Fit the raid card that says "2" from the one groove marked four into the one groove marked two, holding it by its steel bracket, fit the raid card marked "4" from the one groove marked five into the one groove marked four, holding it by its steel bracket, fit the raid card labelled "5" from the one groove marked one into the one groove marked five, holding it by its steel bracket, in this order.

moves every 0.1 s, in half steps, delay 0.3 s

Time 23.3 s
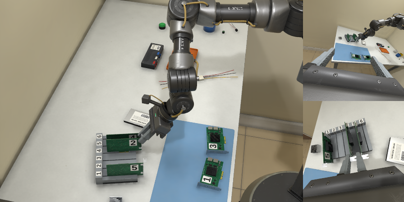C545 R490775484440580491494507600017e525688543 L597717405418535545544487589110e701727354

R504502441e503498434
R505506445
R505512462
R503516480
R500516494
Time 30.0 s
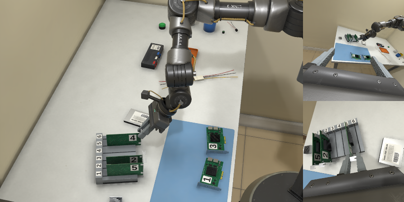C545 R490779492440580490494508600017e525690552 L597717405418535545544487589110e701727354

R502466482
R504480469
R504496460
R502510468
R502516482
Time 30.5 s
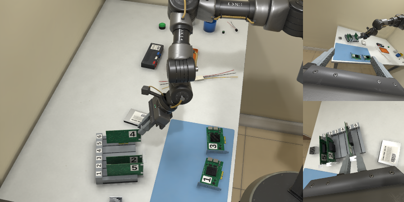C545 R490771490440580491494507600017e525686549 L597717405418535545544487589110e701727354

R500514494
R501510499e497500491
hold
hold
R500500500
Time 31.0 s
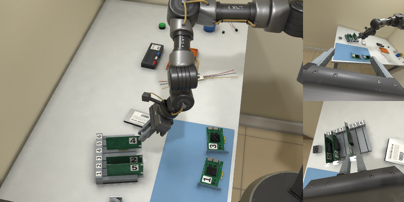C545 R490774484440580491494507600017e525687543 L597717405418535545544487589110e701727354

hold
hold
hold
hold
R500502500
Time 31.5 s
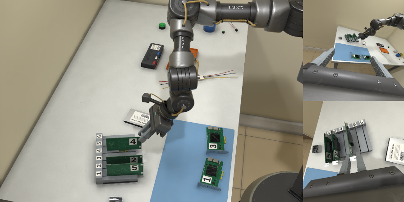C545 R490774484440580491494507600017e525687543 L597717405418535545544487589110e701727354

R500504500
R501508501
R500508500
R500512500
R500512500
R500514500
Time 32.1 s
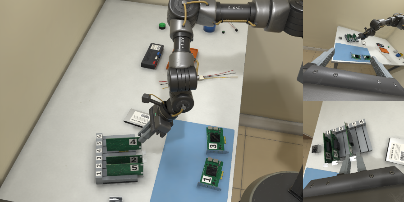C545 R490776484440580491494507600017e525688543 L597717405418535545544487589110e701727354

R500512500
R501508501
R501504501
hold
hold
